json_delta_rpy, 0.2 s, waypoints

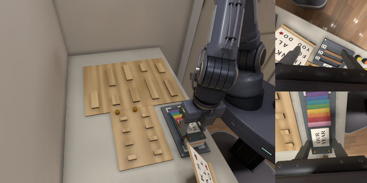R 403 -110 62, 0 0 -100, -93 36 0, 57. L 460 183 196, 0 0 -100, 0 100 0, 110. Base. Camera 747 60 551, -42 -58 -70, -83 56 3

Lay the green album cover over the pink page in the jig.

{"right": {"position": {"x": -0.1, "y": 0.1, "z": -4.6}, "grip": 0.48}, "left": {"position": {"x": -0.1, "y": 0.1, "z": 0.0}}, "base": {"forward": 0.1, "left": 0.0, "turn_left": 0.0}}
